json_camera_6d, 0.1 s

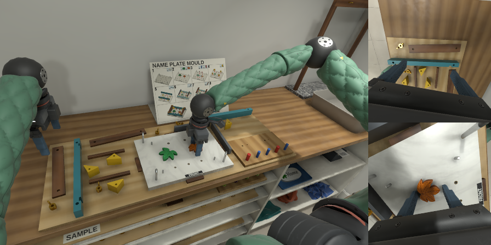R 48 104 869, -8 79 61, 23 61 -76, 62. L -414 47 642, -9 79 61, -20 -61 76, 110. Camera 647, 9 -79 -60
{"right": {"position": [0.048, 0.104, 0.869], "rotation": [0.969, -0.080, 0.235, 0.233, 0.611, -0.757], "gripper": 0.062}, "left": {"position": [-0.414, 0.047, 0.642], "rotation": [-0.976, 0.052, -0.214, -0.200, -0.612, 0.765], "gripper": 0.110}}

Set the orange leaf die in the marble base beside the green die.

{"right": {"position": [0.048, 0.104, 0.870], "rotation": [0.968, -0.079, 0.238, 0.235, 0.610, -0.756], "gripper": 0.062}, "left": {"position": [-0.414, 0.047, 0.642], "rotation": [-0.976, 0.052, -0.213, -0.200, -0.612, 0.765], "gripper": 0.110}}
